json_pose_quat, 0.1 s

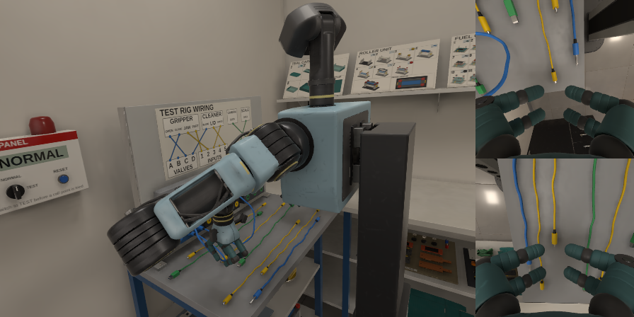R 299 -360 93, 0 0 -100, 100 4 0, 24, tips 19 -20 109, 19 20 109, -19 20 109, -19 -20 109. L 275 171 128, 0 1 -100, -99 16 0, 24, tips 19 20 109, 19 -21 109, -19 -21 109, -19 20 109. Base. Camera -187 670 602, 60 -77 -23, -80 -60 -8
{"right": {"position": [0.299, -0.360, 0.093], "rotation": [0.000, -0.692, -0.722, 0.000], "gripper": 0.024, "thumb": [0.019, -0.020, 0.109], "index": [0.019, 0.020, 0.109], "middle": [-0.019, 0.020, 0.109], "ring": [-0.019, -0.020, 0.109]}, "left": {"position": [0.275, 0.171, 0.128], "rotation": [0.002, -0.648, 0.761, 0.004], "gripper": 0.024, "thumb": [0.019, 0.020, 0.109], "index": [0.019, -0.021, 0.109], "middle": [-0.019, -0.021, 0.109], "ring": [-0.019, 0.020, 0.109]}, "base": [0.000, 0.000, 0.000]}

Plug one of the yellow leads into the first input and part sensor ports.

{"left": {"position": [0.277, 0.171, 0.098], "rotation": [0.002, -0.709, 0.705, 0.005], "thumb": [0.019, 0.021, 0.108], "index": [0.019, -0.020, 0.109]}}
